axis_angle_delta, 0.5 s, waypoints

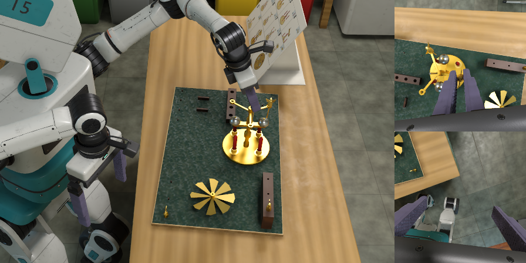R 398 -187 1197, 0 0 -100, 0 -100 0, 128. L 549 325 1129, 26 22 -94, 65 -76 0, 13. Base. Camera 888 -716 2137, -31 62 -72, 88 47 2

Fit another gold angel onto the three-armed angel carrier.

right position: 0.0 0.0 0.0
left position: -0.1 -0.2 -1.6; rotation: -0.13 0.35 0.93 1.1; gripper: 0.8
base: 0.0 0.0 0.0
